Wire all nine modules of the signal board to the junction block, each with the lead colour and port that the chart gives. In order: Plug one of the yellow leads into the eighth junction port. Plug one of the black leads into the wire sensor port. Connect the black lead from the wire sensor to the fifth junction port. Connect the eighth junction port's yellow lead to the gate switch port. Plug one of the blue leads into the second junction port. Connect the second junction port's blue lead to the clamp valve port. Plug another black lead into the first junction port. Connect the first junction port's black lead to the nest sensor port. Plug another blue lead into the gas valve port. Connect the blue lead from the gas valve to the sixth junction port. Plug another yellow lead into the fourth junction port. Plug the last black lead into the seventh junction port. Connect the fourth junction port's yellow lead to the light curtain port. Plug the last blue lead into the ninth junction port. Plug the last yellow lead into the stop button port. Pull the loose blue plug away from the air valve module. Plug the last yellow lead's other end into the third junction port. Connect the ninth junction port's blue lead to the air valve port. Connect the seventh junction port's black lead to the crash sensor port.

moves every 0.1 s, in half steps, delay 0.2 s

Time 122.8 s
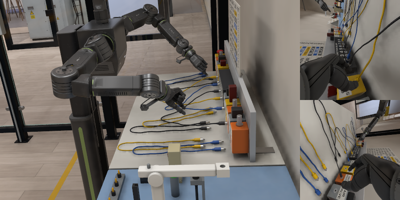C522 R517635557564576495511497599019t513517605i513562606m505537562r492534555l482532550e415591541 L562655723565576503492503600019t513483605i513439605m506464562r491466555l481467549e490577783

L513522633502466500500
L512538603502472502500
L509550565
L506546532
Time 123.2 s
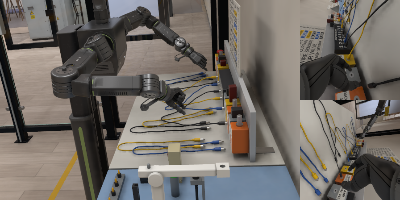C522 R517635557564576495511497599019t513517605i513562606m505537562r492534555l482532550e415591541 L564657746563576515473504596019t513483605i513439605m506464562r491466555l482467550e479580790

L504534514
hold
L498506502
Le490516501
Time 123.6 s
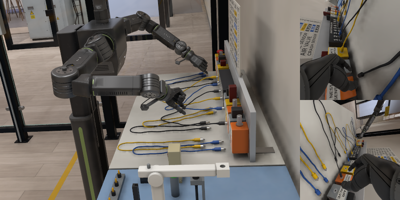C522 R517635557564576495511497599019t513517605i513562606m505537562r492534555l482532550e415591541 L566664752561577518468503595019t513483605i513439605m506464562r491466555l482467550e477587790

hold
Le485530506
Le486520502
Le478540502
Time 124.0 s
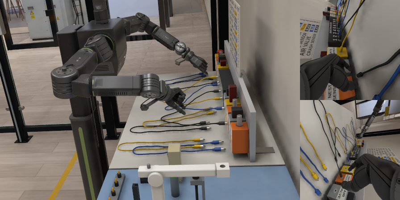C522 R517635557564576495511497599019t513517605i513562606m505537562r492534555l482532550e415591541 L565665752561577518468503595019t513483605i513439605m506464562r491466555l482467550e476589790

hold
hold
hold
hold
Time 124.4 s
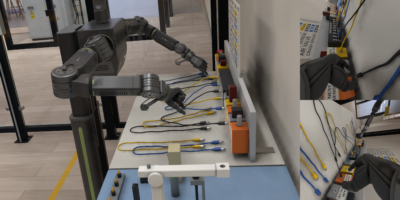C522 R517635557564576495511497599019t513517605i513562606m505537562r492534555l482532550e415591541 L565665752561577518468503595019t513483605i513439605m506464562r491466555l482467550e474593791

hold
hold
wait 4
L500502502500508500500
L502506502500516500500
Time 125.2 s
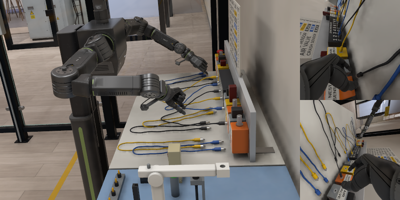C522 R517635557564576495511497599019t513517605i513562606m505537562r492534555l482532550e415591541 L565665752561577518468503595019t513483605i513439605m506464562r491466555l482467550e473594791

L504510500500526500500
L506512499500534498500
L508512499500540498500
L508512499500544498500
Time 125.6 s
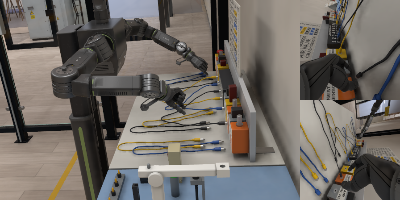C522 R517635557564576495511497599019t513517605i513562606m505537562r492534555l482532550e415591541 L566666752562577513477503597019t513483605i513439605m506464562r491466555l482467550e473596791

L508512499500544498500
L506512499498540498500
L502508502498528498500
L500504502500516500500
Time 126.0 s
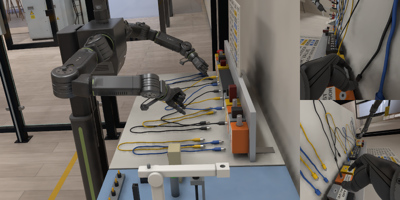C522 R517635557564576495511497599019t513517605i513562606m505537562r492534555l482532550e415591541 L568668752564577498501503600019t513483605i513439605m506464562r491466555l482467550e476601788

L498500500500506500500
hold
hold
hold
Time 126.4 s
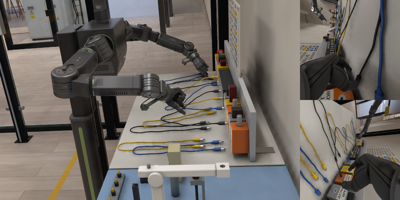C522 R517635557564576495511497599019t513517605i513562606m505537562r492534555l482532550e415591541 L568669751564576491510503599019t513483605i513439605m506464562r491466555l482467550e478604787

L502508502500506500500t500495500i500505500
L504518502500510500500
L504530500t500495500i500505500
L502536500t500495500i500506500
L500528500502502500500t500496500i500506500
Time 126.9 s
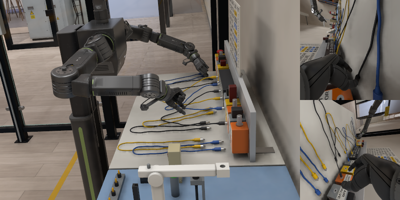C522 R517635557564576495511497599019t513517605i513562606m505537562r492534555l482532550e415591541 L569671751564576488514504599013t513479605i513443606m506464562r491466555l482467550e479605786

Lt500496500i500506500
Lt500496500i501506500
Lt500496500i501506500
Lt501495500i501506500
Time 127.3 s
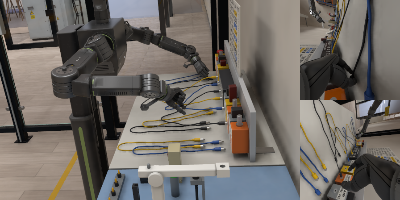C522 R517635557564576495511497599019t513517605i513562606m505537562r492534555l482532550e415591541 L569675751564576488515503599005t512474605i513449606m506464562r491466555l482467550e481608784

Lt501495500i501507499
Lt500495500
Lt501496499i501506498
Lt501490497i502512496m500500498r500500499l500500499
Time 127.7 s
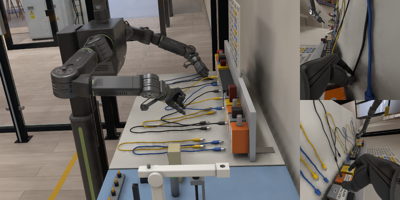C522 R517635557564576495511497599019t513517605i513562606m505537562r492534555l482532550e415591541 L569675751564576488515503599000t512470605i514453606m506464562r491466555l482467550e481608784

Lt502484494i503518493m500500497r500500497l500500498
hold
Lm500500497l501500498
L492494501m500500497r500500498l501500498
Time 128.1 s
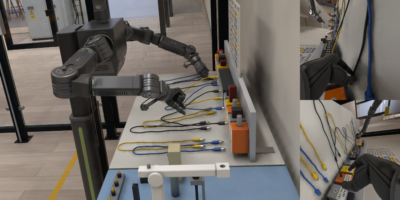C522 R517635557564576495511497599019t513517605i513562606m505537562r492534555l482532550e415591541 L569675751564576488515503599000t512470605i514455606m506464560r491466553l482467549e481608784

L480482502r500500498
L469462510500498500500t502487495i503514494m500500497r500500498l500500498
L466436522500496500500t501491497i502510496r500500498l500500498
L477428529498494500500t501492498i500509497r500500498
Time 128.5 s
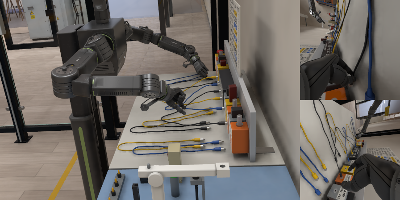C522 R517635557564576495511497599019t513517605i513562606m505537562r492534555l482532550e415591541 L568674751563576488515503599000t512470605i514455606m506463557r491466551l483467546e480607785

L495438531t501491498i497509497m500499499r500499498l500499499
L509460525t503490497i500511496m500499499l500499499
L512478517500498500500t503491498i501509497
L507488509
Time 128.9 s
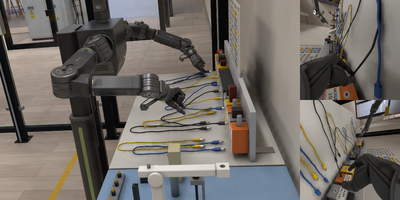C522 R517635557564576495511497599019t513517605i513562606m505537562r492534555l482532550e415591541 L564664756564576490512503599000t510470605i515456606m506463555r492465549l482466545e475600789

Li500509497m500500501
Lr500500501
hold
hold
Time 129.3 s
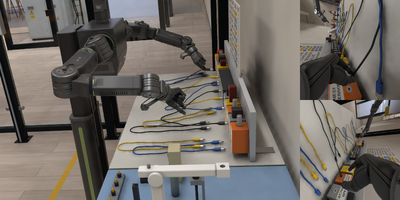C522 R517635557564576495511497599019t513517605i513562606m505537562r492534555l482532550e415591541 L566662757564577490511503599000t511470605i515456606m506462554r492465548l482466544e475599789

hold
L504500502500496500500
L508500503500492500500
L513498505500488502500
L517498504500486502500
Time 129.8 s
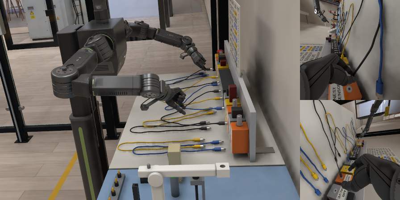C522 R517635557564576495511497599019t513517605i513562606m505537562r492534555l482532550e415591541 L566662758564577491511503599000t511470605i514456606m506462555r492465549l482466544e475599789

L519498504
L518500500
L514500500
L506498499500498500500
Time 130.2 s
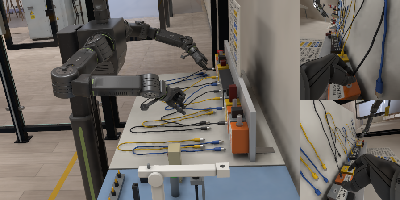C522 R517635557564576495511497599019t513517605i513562606m505537562r492534555l482532550e415591541 L569662758563577495504503600000t511470605i514456606m506462555r492465549l482466544e476600789

L502498500t502489497i501510497l500500501
Lt502488496i501511496r500500499
Lt503486495i502512495m500500499r500499499l500500499
Lt503485495i502514495m500500498r500499498
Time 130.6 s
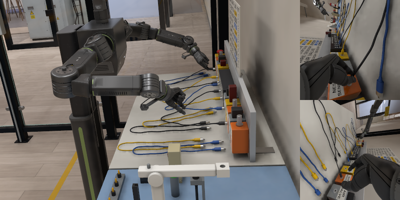C522 R517635557564576495511497599019t513517605i513562606m505537562r492534555l482532550e415591541 L570662758563577496503503600000t511471605i514456606m506462555r492465549l482466544e477601788

L498500498t503483494i502515493
L490500499t502484495i500514494l500499499
L482498502t501489497i497510496
L478498502t501491497i497508497
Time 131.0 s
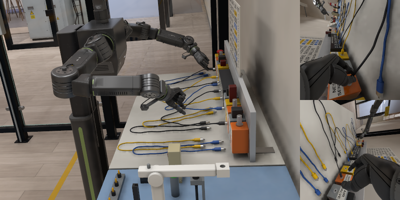C522 R517635557564576495511497599019t513517605i513562606m505537562r492534555l482532550e416591541 L571662758563577496503503600000t512470605i518457606m506462553r492464548l482466543e477601788

L480498504m500500501r500500501l501501501
L486498502m500500502
hold
hold
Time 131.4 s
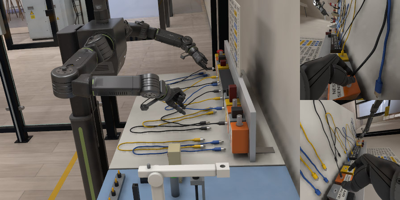C522 R517635557564576495511497599019t513517605i513562606m505537562r492534555l482532550e415591541 L568662759563577496503503600000t510470605i514456606m506463553r492464548l482465543e475599789

hold
L500502498500496500500
L504504496500494500500
L509504495500494500500
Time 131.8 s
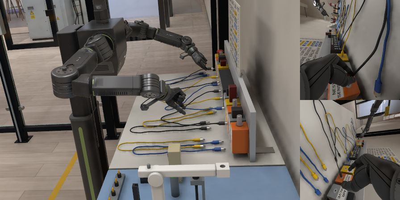C522 R517635557564576495511497599019t513517605i513562606m505537562r492534555l482532550e415591541 L568662759563577496503503600000t510471605i514457606m506462555r492464548l482466544e475599790

L514502496
L512500497
hold
hold
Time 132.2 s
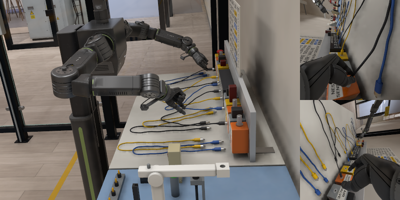C522 R517635557564576495511497599019t513517605i513562606m505537562r492534555l482532550e415591541 L569663758563577498500503600000t510471605i514457606m506462555r492464548l482466544e475600789

hold
L500496496500488500500
L501496492500478500500
L503494488500468500500
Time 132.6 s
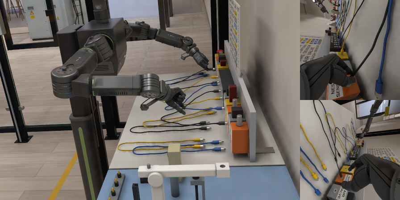C522 R517635557564576495511497599019t513517605i513562606m505537562r492534555l482532550e415591541 L570663758563577498500503600000t510471605i514457606m506462555r492464548l482466544e476600789

L504494485500466500500
L509496487500466500500
L511496493500468500500t503489497i501509497r500501501l500500501
L517496494500476498500t503487496i501510496
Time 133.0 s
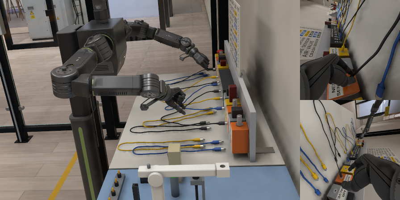C522 R517635557564576495511497599019t513517605i513562606m505537562r492534555l482532550e415591541 L570662756562578509483503598000t510471605i514457605m506462555r492464548l482466544e475598790

L524496495t504485496i502511496m500500499r500500499l500499500
L524498497t504483495i502512495m500500498l500499499
L522500502500500500500t504481495i502512495
L515502504500514500500t503479493i501513494r500499499l500500499
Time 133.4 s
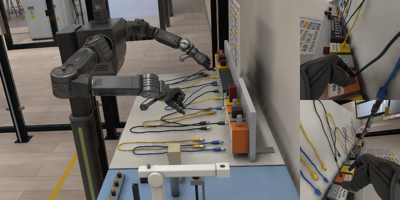C522 R516635557564576495511497599019t513517605i513562606m505537562r492534555l482532550e416591541 L572661755561578516471503596000t511473605i515460605m506462555r492465549l482465544e476597790

L507502505500530500500
L499502506500544498500t503478493
L493498509500550498500
L491498509500550498500
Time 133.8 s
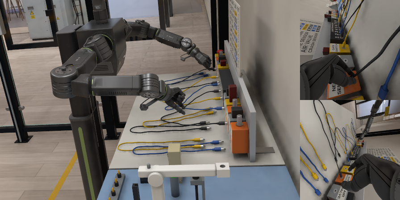C522 R517635557564576495511497599019t513517605i513562606m505537562r492534555l482532550e416591541 L573662756561578511479502598000t511473606i514460605m506463553r492464548l482465543e477598789

L489498507500548498500
L491498505498534498500
hold
L494496501500508500500t503484495i502511495
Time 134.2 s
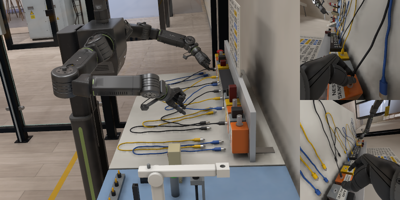C522 R517635557564576495512497599019t513517605i513562606m505537562r492534555l482532550e416591541 L572662756563578494506502600000t511472606i514459605m506463553r492464547l482465543e479601787

Lt503483495i502512495
Lt503482494i503514494
Lt503481493i503516493
L492498499t503484494i501514494
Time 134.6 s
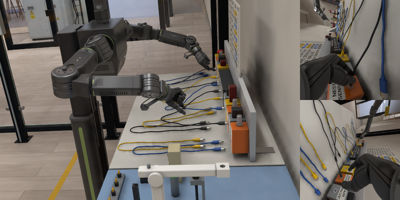C522 R517635557564576495512497599019t513517605i513562606m505537562r492534555l482532550e415591541 L572662757563577491511503599000t511470605i516457606m506463553r492464547l482465543e480602787

L490498499t503493497i501503498m500501504r500502502l500500502
L486496500t503504499i499489501m500500505r500503504l501502503
L482494502t503507499i499487500m500502507r500501504l501502506
L474482505t501508500i498486500m500500506r500501503
L469466510i499493499m500500502r500500502
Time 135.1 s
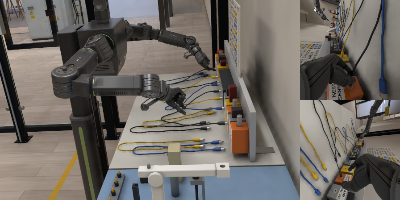C522 R517635557564577495511497599019t513517605i513562606m505537562r492534555l482532550e415591541 L571662757562578491511503599000t511470605i514456605m506463556r492466549l482466545e479602787

L470460515500492500500t500502500m500500502r500500502
L474468517498478500500i500501500m499500501r500500502l500500501
L480480518498466498500
L484490522498460498500r500500502
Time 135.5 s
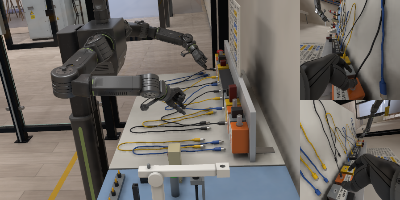C522 R517635557564576495511497599019t513517605i513562606m505537562r492534555l482532550e415591541 L567658758563577492511502599011t513478604i513443605m506464561r492466553l482467549e475598790

L487496524500458498500
L489502523500456498500
L489512523500458498500
L490524521500462498500
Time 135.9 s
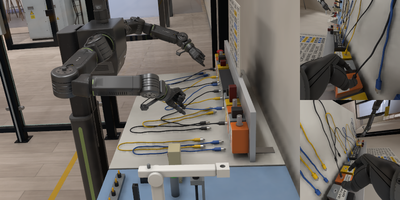C522 R517635557564576495511497599019t513517605i513562606m505537562r492534555l482532550e415591541 L564655762564577504490503599011t513477604i513444605m505464562r492466555l482467550e469593793

L494536519500472498500
L497544512
L499540508500492500500
L498530504
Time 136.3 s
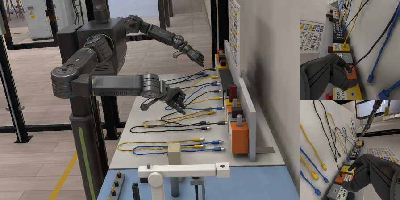C522 R517635557564576495511497599019t513517605i513562606m505537562r492534555l482532550e415591541 L563659766562577518469503595011t513477604i513444605m505464562r492466555l482467550e466591794

L498516500
hold
hold
hold
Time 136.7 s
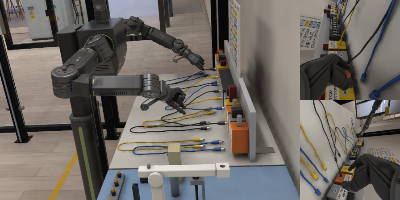C522 R517635557564576495511497599019t513517605i513562606m505537562r492534555l482532550e415591541 L563664767561577520465503594011t513477604i513444605m505464562r492466555l482467550e467593793

L500512500500506498500
L500524500500510498500
L502538500500512500500
L502542500500510500500
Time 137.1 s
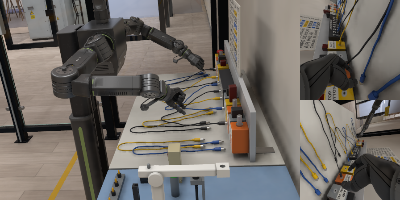C522 R517635557564576495511497599019t513517605i513562606m505537562r492534555l482532550e415591541 L563666767562576519467503594011t513477604i513444605m505464562r492466555l482467550e467594793

L500532500
hold
hold
hold
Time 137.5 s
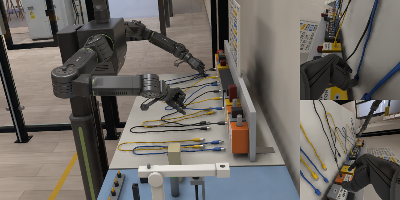C522 R517635557564576495511497599019t513517605i513562606m505537562r492534555l482532550e415591541 L564672766562577516472503596011t513477604i513444605m505464562r492466555l482467550e469599792

hold
L498512500t500496500i500505500
L500522500
L500522500
Lt500497500i501505500
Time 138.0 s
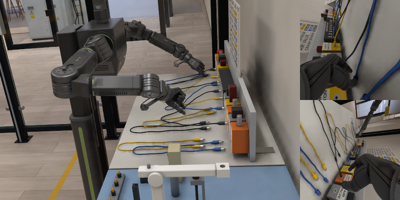C522 R517635557564576495511497599019t513517605i513562606m505537562r492534555l482532550e415591541 L564672766563576516472503596010t513477604i513445605m505464562r492466555l482467550e469599791

L498504500t500497500i501505500
Lt500497500i500505500
Lt500496500i500505500
Lt500496500i500506499
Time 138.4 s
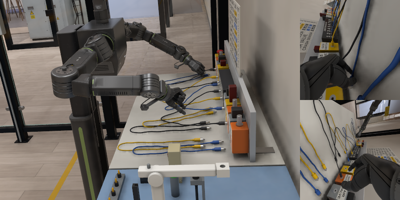C522 R517635557564576495511497599019t513517605i513562606m505537562r492534555l482532550e415591541 L564675766562576516472503596003t512473604i514451606m505464562r492466555l482467550e470601791

Lt501498500i501504499
Lt501495499i501507498
Lt501489497i502512496m501500498r500500498l500500498
Lt502485495i503516494m501500497
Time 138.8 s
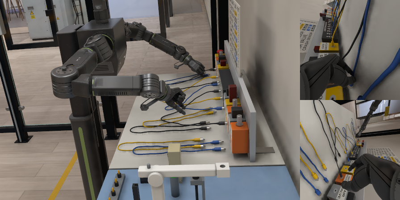C522 R517635557564576495511497599019t513517605i513562606m505537562r492534555l482532550e415591541 L564675766563576516472503596000t512471605i513454606m505464562r492466555l482467550e470601791

L498488500500502500500r500500497l501500498
L494466501500506500500i503516494m500500497l501500498
L492436501500510500500t501488496i502513495m500500497r500500498
L490408503500514500500t500491498i501509497r500500498l500500498
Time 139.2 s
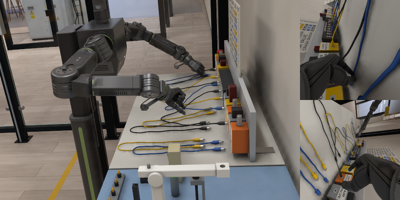C522 R517635557564576495511497599019t513517605i513562606m505537562r492534555l482532550e415591541 L564675766562576516472503596000t513470605i514455606m506464560r492466553l482467548e470601791

L488400487500518500500m500500497r500500498l500500498
L488408461500526500500t501489497i501510496r500500498
L488434427500534500500t501488496i502513495m500500498r500500498l500499498
L490462394500540500500t502486495i503514494m500499498
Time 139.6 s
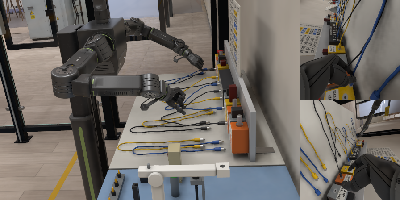C522 R517635557564576495511497599019t513517605i513562606m505537562r492534555l482532550e415591541 L563663766563576512478503598000t512470605i514455606m506464556r492466551l483467546e467594793

L493490382500542500500t502485495i503516494r499499498
L499510385500538500500t501487496i502514495l500499499
L506524413500530500500t501488496i498512495m500499499e546536479
L512536444t502489497i500511496r500499499
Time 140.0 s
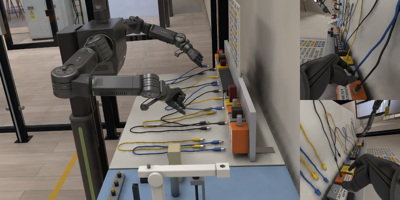C522 R517635557564576495511497599019t513517605i513562606m505537562r492534555l482532550e416591541 L561655751564577499498503600000t513469605i518456606m506463554r492466549l482466544e468593793

L513534472t501490497i498508497m500500501r500499500
L509526489l500500501
L506514497m500501502r500500501
hold
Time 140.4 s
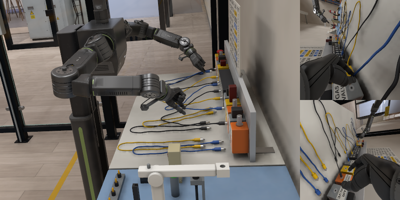C522 R517635557564576495511497599019t513517605i513562606m505537562r492534555l482532550e415591541 L563660739564577491512503599000t511471605i515457605m506462553r492465548l482465543e475599790

hold
hold
L504502502500496500500
L510502501500492502500
L514504502498488502500
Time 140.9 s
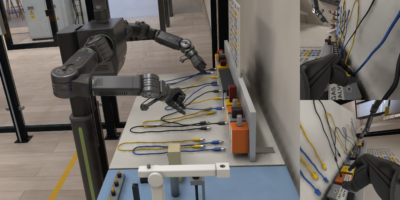C522 R517635557564576495511497599019t513517605i513562606m505537562r492534555l482532550e415591541 L564662739564577491512503599000t510471605i514457605m506463555r492465549l482465544e476600789

L518504502500486502500
L518504500500490502500
L518502498
L514500498
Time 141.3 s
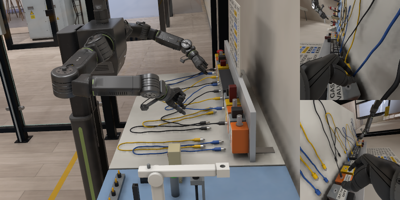C522 R517635557564576495511497599019t513517605i513562606m505537562r492534555l482532550e415591541 L566663739563577494506503600000t510471605i514457605m506463555r492465549l482465544e477601788

L508498501
Lt503487497i502509497
Lt503486496i502510496
Lt503484495i502512495m500499499r500499499l500500499
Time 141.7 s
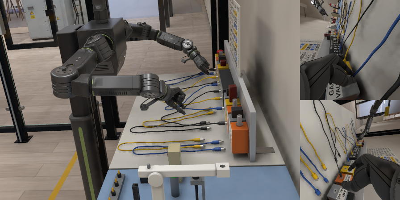C522 R517635558564576495511497599019t513517605i513562606m505537562r492534555l482532550e415591541 L568663739563578496504503600000t511472605i514458605m506463555r492465549l482465544e479602787

Lt502483494i501513494m500499498
L504498496500492500500t503481493i502515493
L505498491500480500500r500499499
L506496485500470500500
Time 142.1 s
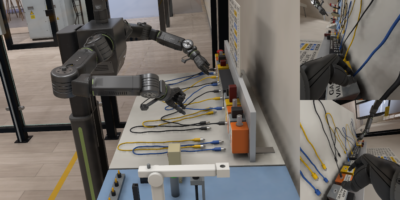C522 R517635558564576495511497599019t513517605i513562606m505537562r492534555l482532550e416591541 L568663739563578496504503600000t512471605i516458605m506462554r492464548l482465544e479602787

L508494483500464498500
L510494483500462498500
L513494487500460498500
L517492490498468498500
